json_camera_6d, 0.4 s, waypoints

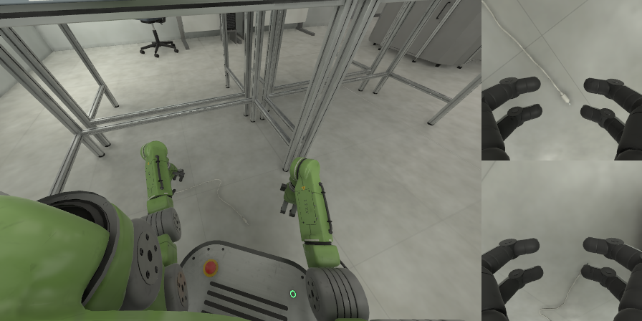R 208 193 707, 1 64 77, -36 72 -60, 46, tips 19 -31 131, 18 31 130, -18 31 130, -18 -31 130. L -337 128 821, 1 65 76, -27 74 -62, 46, tips 18 31 131, 18 -31 131, -18 -31 131, -18 31 131. Base. Head 14 50. Camera 857, 0 -64 -77
{"right": {"position": [0.208, 0.193, 0.707], "rotation": [0.934, 0.268, -0.235, -0.356, 0.718, -0.597], "gripper": 0.046, "thumb": [0.019, -0.031, 0.131], "index": [0.018, 0.031, 0.130], "middle": [-0.018, 0.031, 0.130], "ring": [-0.018, -0.031, 0.130]}, "left": {"position": [-0.337, 0.128, 0.821], "rotation": [0.964, 0.197, -0.181, -0.267, 0.737, -0.620], "gripper": 0.046, "thumb": [0.018, 0.031, 0.131], "index": [0.018, -0.031, 0.131], "middle": [-0.018, -0.031, 0.131], "ring": [-0.018, 0.031, 0.131]}, "base": [0.000, 0.000, 0.000], "head": [0.252, 0.875]}

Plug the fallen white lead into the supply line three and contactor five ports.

{"right": {"position": [0.164, 0.206, 0.722], "rotation": [0.969, -0.193, 0.153, 0.246, 0.744, -0.621], "gripper": 0.046, "thumb": [0.019, -0.031, 0.131], "index": [0.018, 0.031, 0.130], "middle": [-0.018, 0.031, 0.130], "ring": [-0.018, -0.030, 0.130]}, "left": {"position": [-0.427, 0.148, 0.867], "rotation": [0.949, -0.241, 0.201, 0.314, 0.731, -0.606], "gripper": 0.046, "thumb": [0.018, 0.031, 0.131], "index": [0.018, -0.031, 0.131], "middle": [-0.018, -0.030, 0.131], "ring": [-0.018, 0.030, 0.131]}, "base": [0.000, 0.000, 0.000], "head": [0.252, 0.875]}
